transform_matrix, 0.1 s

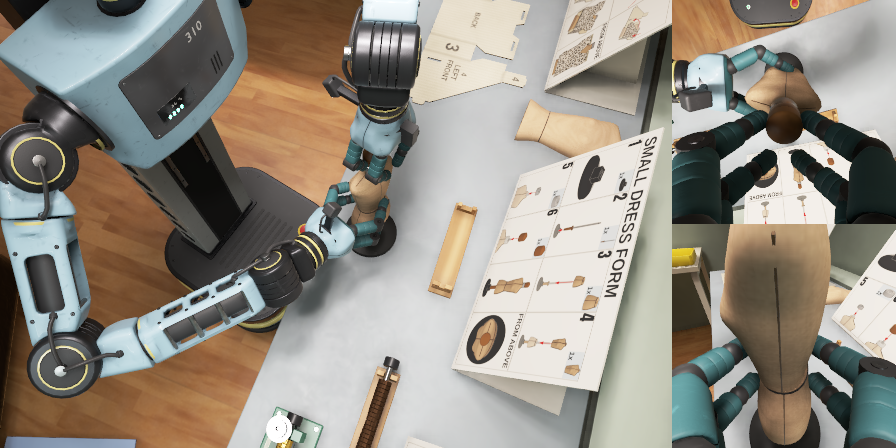R 418 46 152, 14 94 -30, 99 -15 0, 37, tips 19 -29 131, 19 24 131, -19 28 131, -19 -28 131. L 435 51 302, 0 0 -100, 7 100 0, 23, tips 19 20 130, 19 -20 131, -19 -13 129, -19 14 129. Base. Camera 625 -276 961, -26 29 -92, 82 57 -6
right matrix: 0.044 0.989 0.143 0.418 0.292 -0.150 0.945 0.046 0.955 0.000 -0.296 0.152; gripper: 0.037; thumb: 0.019 -0.029 0.131; index: 0.019 0.024 0.131; middle: -0.019 0.028 0.131; ring: -0.019 -0.028 0.131
left matrix: -0.998 0.069 0.004 0.435 0.069 0.998 -0.004 0.051 -0.004 -0.004 -1.000 0.302; gripper: 0.023; thumb: 0.019 0.020 0.130; index: 0.019 -0.020 0.131; middle: -0.019 -0.013 0.129; ring: -0.019 0.014 0.129
base: 0.000 0.000 0.000

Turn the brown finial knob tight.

right matrix: 0.044 0.989 0.143 0.418 0.291 -0.150 0.945 0.045 0.956 0.000 -0.295 0.152; gripper: 0.021; thumb: 0.019 -0.017 0.129; index: 0.018 0.008 0.126; middle: -0.020 0.012 0.126; ring: -0.020 -0.011 0.126
left matrix: -0.879 0.476 0.001 0.433 0.476 0.879 -0.005 0.044 -0.003 -0.004 -1.000 0.302; gripper: 0.007; thumb: 0.018 0.009 0.127; index: 0.019 -0.003 0.125; middle: -0.019 -0.003 0.125; ring: -0.019 0.004 0.125
